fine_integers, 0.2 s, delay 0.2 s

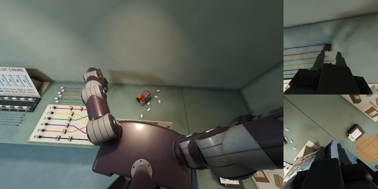R 194 -418 403, 0 -1 -100, -49 -87 1, 42. L 487 495 65, -3 0 -100, -17 -99 1, 38. Base. Head 12 60. Camera 7 15 928, 49 10 -87, 21 -98 0
19429,-41771,40319,30291,-8013,-38,4237,48739,49531,6520,31227,-2705,-421,3835,0,0,0,2084,10468

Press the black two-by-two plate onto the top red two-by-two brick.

19455,-41779,40302,30288,-8012,-28,4237,48830,50771,5497,31198,-3285,-84,3835,-1,3,1,2087,10465
